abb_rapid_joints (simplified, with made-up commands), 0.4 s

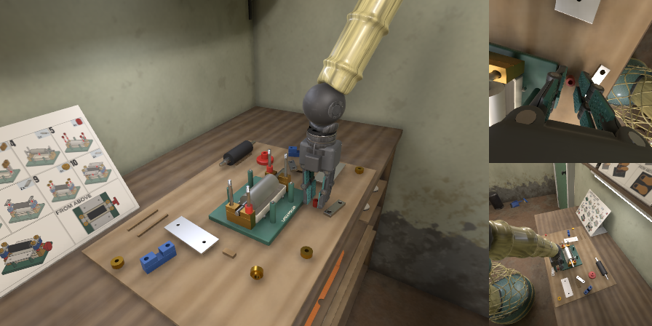R joints 138 28 10 122 -62 -31 -33, 611 -293 41, -1 0 -100, -98 19 1, 24. Torso joints 609. Base. Camera 519 302 464, 38 -79 -48, -91 -40 -5
MoveAbsJ [137.8,28.0,9.8,121.6,-61.8,-31.3,-33.1], v10, fine, tool0;
g_MoveTo 23.8;
Set_torso [608.7];
Set_base [0.0,0.0,0.0];

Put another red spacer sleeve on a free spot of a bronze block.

MoveAbsJ [136.5,27.2,9.4,121.4,-62.6,-29.7,-32.2], v40, fine, tool0;
Set_base [0.1,0.0,0.0];
